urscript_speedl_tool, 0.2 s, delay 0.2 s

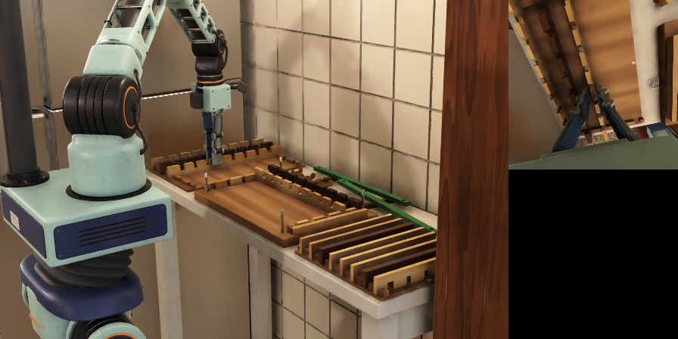R -115 554 1941, 1 100 1, 54 0 -84, 16. Base. Camera 590, -1 29 96, 100 3 0

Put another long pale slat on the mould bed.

speedl(in_tool([0.000, 0.000, 0.000, 0.00, 0.00, 0.00]), a=5)
rq_move(255)
set_base([0.000, 0.000, 0.00])
